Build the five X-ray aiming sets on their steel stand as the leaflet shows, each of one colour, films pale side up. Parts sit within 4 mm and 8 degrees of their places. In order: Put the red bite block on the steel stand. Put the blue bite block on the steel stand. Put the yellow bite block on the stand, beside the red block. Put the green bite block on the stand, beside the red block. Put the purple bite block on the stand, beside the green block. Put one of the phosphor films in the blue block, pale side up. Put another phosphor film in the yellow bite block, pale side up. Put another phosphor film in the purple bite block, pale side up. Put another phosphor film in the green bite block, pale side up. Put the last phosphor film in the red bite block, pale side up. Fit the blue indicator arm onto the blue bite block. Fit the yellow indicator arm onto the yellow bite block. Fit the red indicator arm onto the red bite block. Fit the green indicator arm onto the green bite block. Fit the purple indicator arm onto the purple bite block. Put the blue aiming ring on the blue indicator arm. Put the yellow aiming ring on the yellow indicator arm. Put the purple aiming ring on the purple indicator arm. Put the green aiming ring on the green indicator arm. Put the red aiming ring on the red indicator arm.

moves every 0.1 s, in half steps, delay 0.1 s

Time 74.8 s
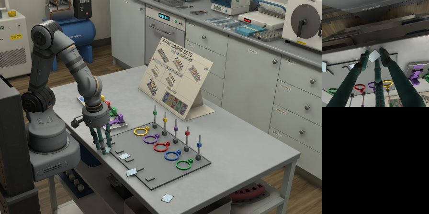C528 R447733602511598513407505537036e401617607

R495478509500496502500
R486456524500490502500
R479452562499480504500
R474458599499472506500
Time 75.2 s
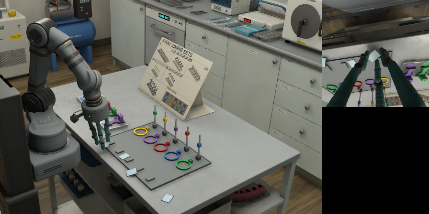C528 R445726606509599514405504532037e396615609

R472466623497468508500
R469472631497464508500
R469478631499464508500
R471480633501464508500
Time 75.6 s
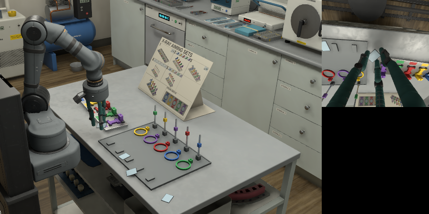C528 R438719636500599510400499505036e389615615

R471482635501464508500
R469486635499464508500
R469488635499464506500
R469492633499464506500
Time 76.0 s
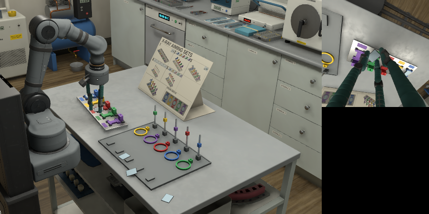C528 R432716661493600506402494481036e394616622

R467500633499466506500
R467508631499466506500
R469524617499470504500e522546588
R473540593499478504500
